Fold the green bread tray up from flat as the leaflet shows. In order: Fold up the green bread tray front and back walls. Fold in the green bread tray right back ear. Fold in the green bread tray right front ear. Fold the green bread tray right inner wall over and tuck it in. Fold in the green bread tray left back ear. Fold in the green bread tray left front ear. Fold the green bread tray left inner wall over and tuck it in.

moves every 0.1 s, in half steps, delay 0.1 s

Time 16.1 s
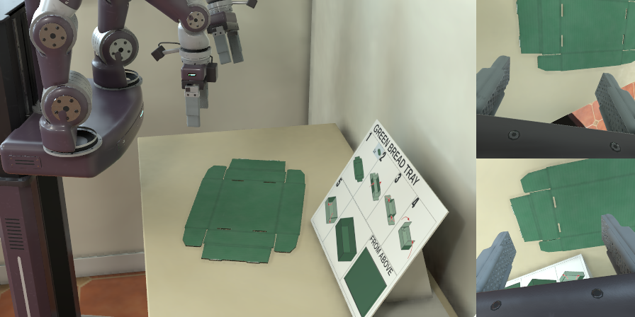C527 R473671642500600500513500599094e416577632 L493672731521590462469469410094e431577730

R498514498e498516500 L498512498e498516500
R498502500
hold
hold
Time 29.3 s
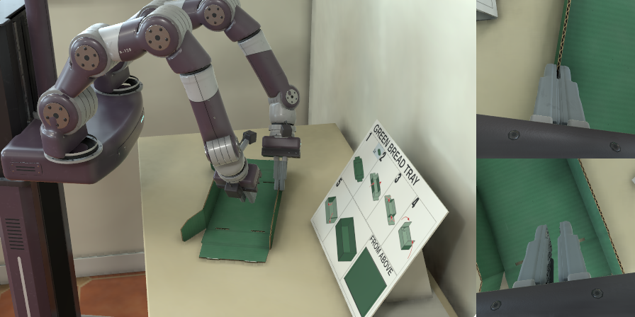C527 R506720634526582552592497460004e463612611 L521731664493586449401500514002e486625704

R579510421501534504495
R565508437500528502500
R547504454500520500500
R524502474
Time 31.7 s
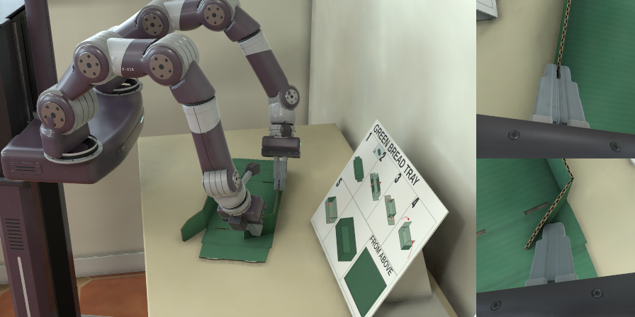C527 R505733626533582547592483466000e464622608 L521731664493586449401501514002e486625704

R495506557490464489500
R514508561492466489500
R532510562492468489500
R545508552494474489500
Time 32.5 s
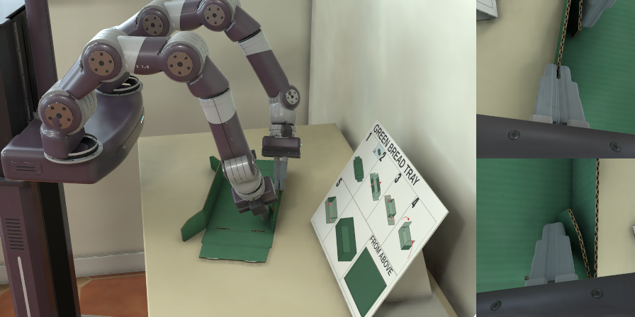C527 R513736646526583549595468504000e470626620 L521731664493586449401500514002e486625704

R461492458494480491500
R442490438493476491500
R433488434493476491500
R431484434493474491500
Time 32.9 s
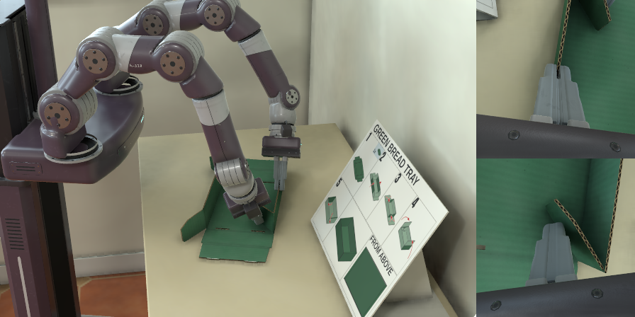C527 R506735638525584549591462518000e466624615 L521731664493586449401500514002e486626704

R433482436493474493500
R432480442495474495500
R427478449495474495500e467470457 Le499510496
R419478462493476497500
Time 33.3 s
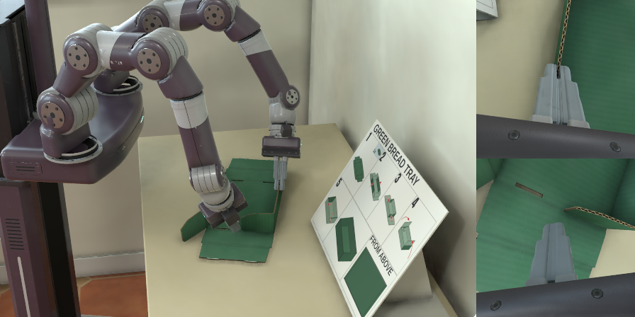C527 R492731624522584550583457536000e458618605 L521731664493586449401500514002e486626704

R412480483495478497500
R409482500495480497500
R408482508495482497500
R413488524495482497500
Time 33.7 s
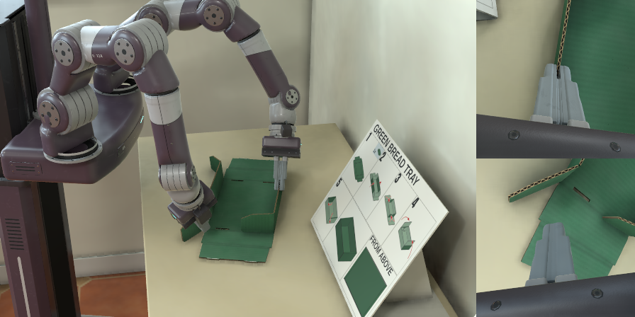C527 R471726619517585549572455552000e446610600 L521731664493586449401500514002e486626704

R424502546497480496500
R453518564497478496500
R495532570495476497500
R525532541495476495500
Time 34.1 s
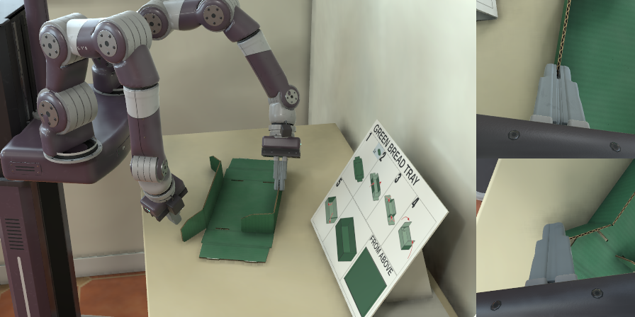C527 R459727628514586549563454562000e442610604 L521731664493586449401501514002e486626704

R539518492497478492500
R551508462498480490500
R558504458498480490500
R565504474496480490500
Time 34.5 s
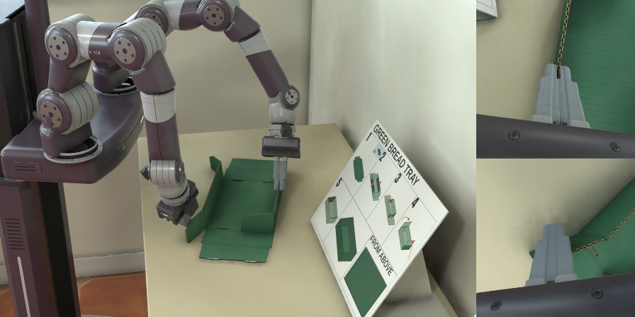C527 R468732628510586549547452574000e450615605 L521731664493586449401500514002e486626705

R570504493496480488500
R569504513498480488500
R562504533498482490500
R550506549498482488500
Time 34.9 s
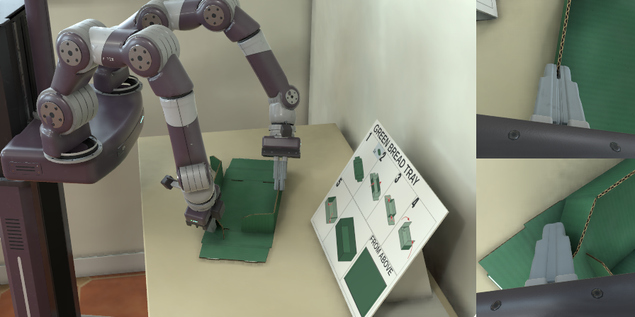C527 R481733627509587549533451580000e456618607 L521731664493586449401500514002e486626704

R536506559498480486500
R517508566498482488500
R497508569498484490500
R481508560499488492500
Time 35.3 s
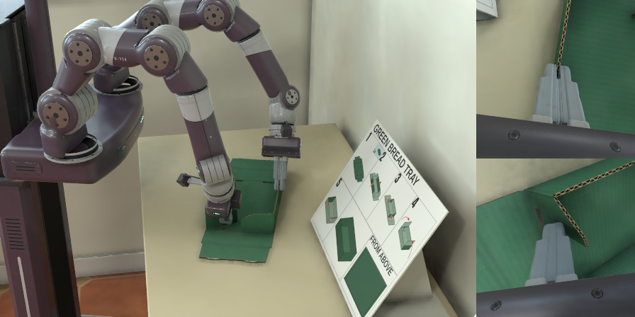C527 R488735641508587549516450585000e460621619 L521731664493586449401500514002e486626704

R476506542
R482504525
R491500509
R505498483
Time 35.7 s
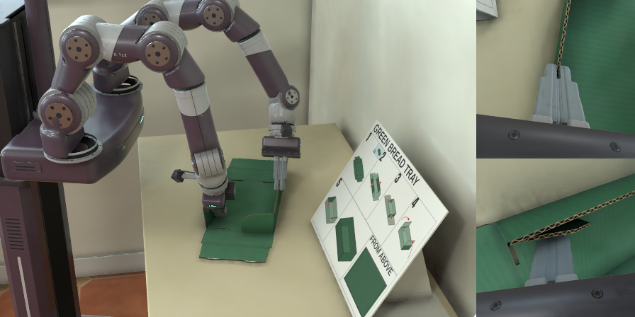C527 R485736649509587549511451586000e458621623 L521731664493586449401500514002e486626704

R526496445498500500500
R521492418494500501500
R494490408486500502500
R477492408478502503500
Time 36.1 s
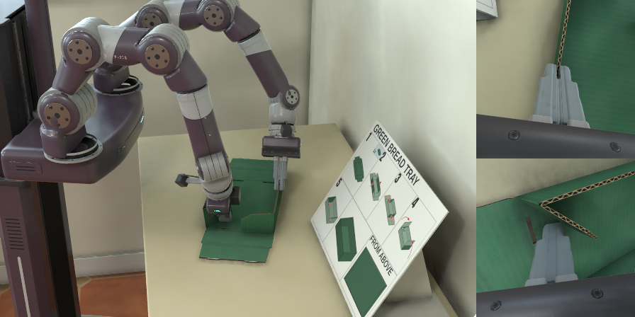C527 R488735639509588547511452587000e459621616 L521731664493586449401500514002e486626704

R482494412472506504500
R495498416468508505500
R510500420466510505500
R516504423466510505500
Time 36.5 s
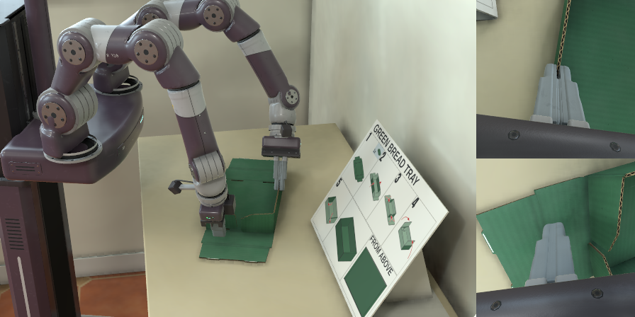C527 R485734620508595531515469594000e457616610 L521731664493586449401500514002e486626704

R522506422466510505500
R523506430470508503500
R520504446476506502500
R513502468484504501500
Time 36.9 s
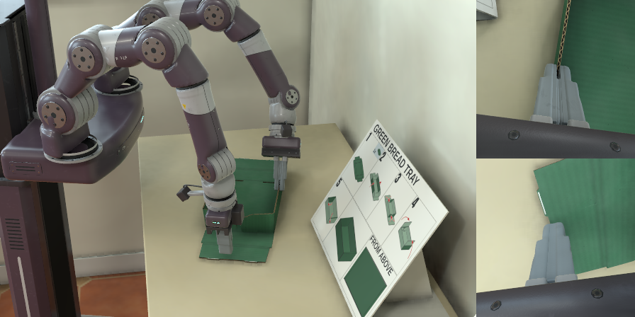C527 R490735604506599508522491597000e461614608 L521731664493586449401500514002e486626704

R506500487
hold
R498500500
R498500500498500500500
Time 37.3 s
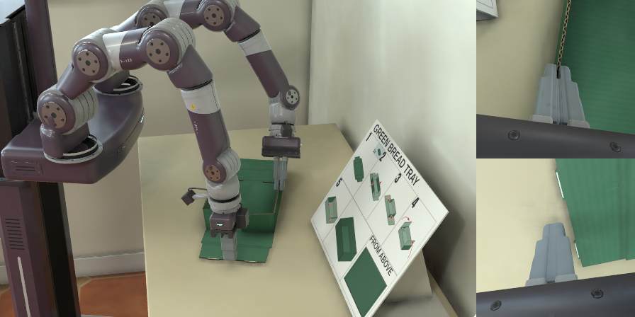C527 R491736599506600501524497597000e463615607 L521731664493586449401500514002e486626704

hold
hold
hold
R500508500
